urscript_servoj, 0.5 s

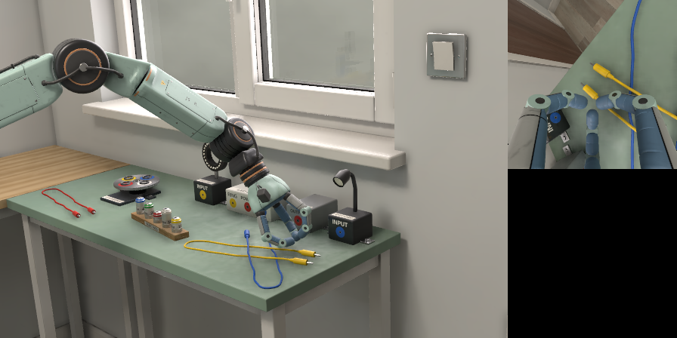R joints 17 55 65 -44 36 -95, 638 -326 32, 22 -54 -81, -30 76 -58, 14, tips 0 -17 133, 12 7 133, -13 7 133. Torso joints 248. Base. Camera -295 -1435 601, 58 77 -27, 79 -61 -6
servoj([0.2999, 0.9550, 1.1407, -0.7731, 0.6318, -1.6566])
rq_move(229)
set_thumb([0.000, -0.017, 0.133])
set_index([0.012, 0.007, 0.133])
set_middle([-0.013, 0.007, 0.133])
set_torso([0.248])
set_base([0.000, 0.000, 0.0000])

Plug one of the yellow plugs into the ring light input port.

servoj([0.3133, 1.0065, 1.0977, -0.7634, 0.6087, -1.6753])
rq_move(255)
set_thumb([0.000, -0.008, 0.133])
set_index([0.004, 0.002, 0.133])
set_middle([-0.004, 0.002, 0.133])
